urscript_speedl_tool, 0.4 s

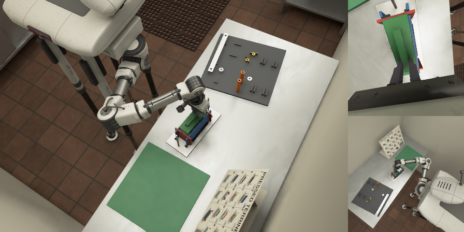R -14 1282 651, 0 100 -1, -77 1 63, 15. Base. Camera 1416, -8 89 44, 100 9 0

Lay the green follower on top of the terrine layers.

speedl(in_tool([0.000, 0.000, 0.009, 0.00, 0.00, 0.00]), a=5)
rq_move(235)
set_base([0.000, 0.000, 0.000])
